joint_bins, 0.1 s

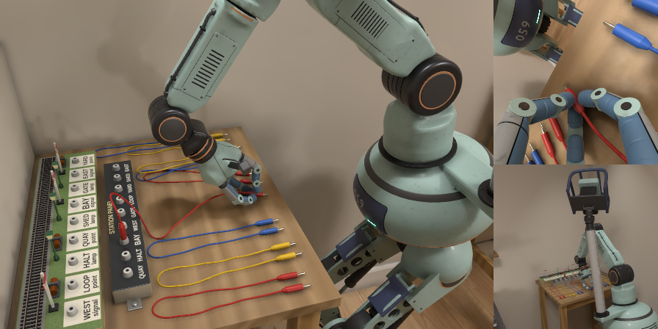R joints 1 34 102 0 73 -1, 319 -8 20, -63 0 -78, 78 0 -63, 7, tips 0 -10 145, 11 5 146, -10 5 146. Torso joints 193. Base. Camera 557 744 612, -24 -80 -55, -96 29 0

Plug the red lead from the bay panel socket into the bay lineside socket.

128 120 138 128 115 128 0 128 128 128 128 128 128 128 128 128 128 128 128 128
